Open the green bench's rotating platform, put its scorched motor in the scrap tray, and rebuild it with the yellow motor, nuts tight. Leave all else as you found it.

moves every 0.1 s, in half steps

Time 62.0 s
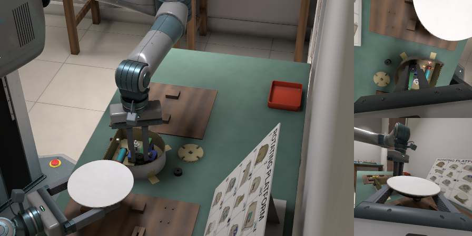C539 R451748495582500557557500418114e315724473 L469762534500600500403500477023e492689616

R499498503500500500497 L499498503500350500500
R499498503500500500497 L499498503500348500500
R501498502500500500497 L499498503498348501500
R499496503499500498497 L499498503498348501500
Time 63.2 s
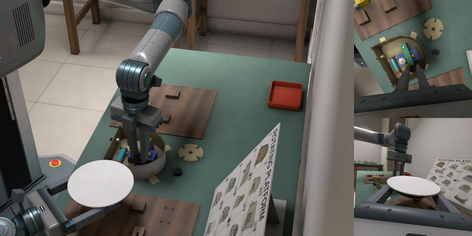C539 R451748495582500557557500418114e315724473 L469762534500600500593501463023e492687616

R499498503500500500497 L498498501499348498500
R499498503500500500497 L498498501499348498500
R501496502500500500497 L500498500499348498500e497492495
R501496502500500500497 L500498500499348498500
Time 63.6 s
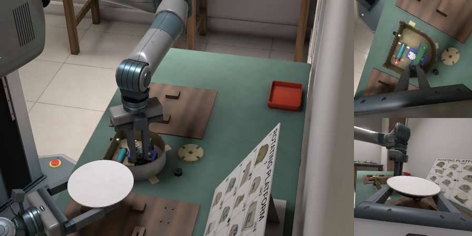C539 R451748495582500557557500418114e315724474 L468762534499600500589501546023e492687616

R499498503500500500497 L501498502499348498500
R499500503500500500497 L501498502500348500500
R498498501500500500497 L501498502500348500500
R501496502500500500497 L501498502500348500500
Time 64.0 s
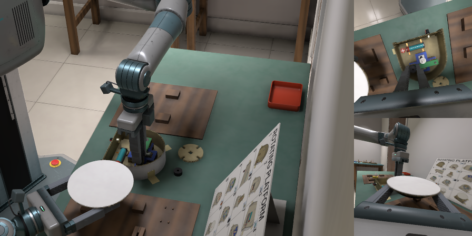C539 R451748495582500557557500418114e316724474 L468762534500600499525501597023e492685616

R501496502500500500497 L501498502500348500500e495486496
R499498503500500500497 L501498502500348500500
R499498503500500500497 L501498502500348500500
R499496503499500498497 L501498502501378502500
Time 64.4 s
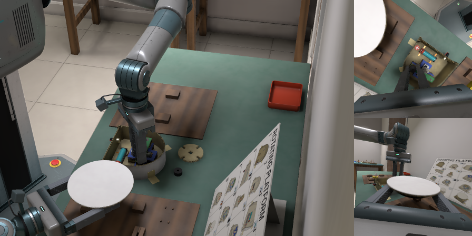C539 R451748495582500557557500418114e315725473 L468762534500600499444501583023e492683616

R499496503499500498497 L499498503501424502500
R499498503500500500497
R499498503500500500497
R499498503500500500497
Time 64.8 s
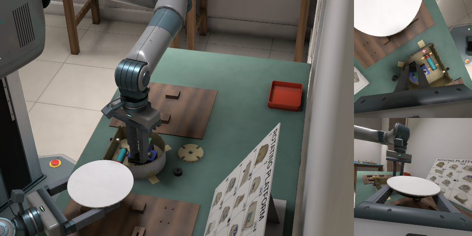C539 R451748495582500557557500418114e315725473 L468762534500600499420501560023e491682616

R499498503498500501497
R499498503498500501497
R499498503500500500497
R500498504500500500497 L499498503500510500511
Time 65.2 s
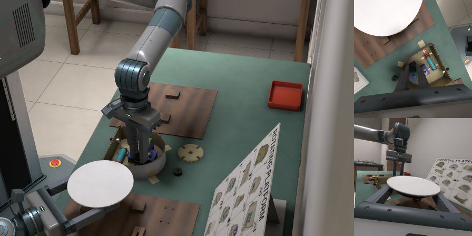C539 R451748495582500557557500418114e315725473 L468762534500600499420501560023e491682616

R500498504500500500497 L499498503500550500500
R499496503500500500497 L499498503500596500500
R499496503500500500497 L499498503502630499500
R499496503500500500497 L499498503502644499500
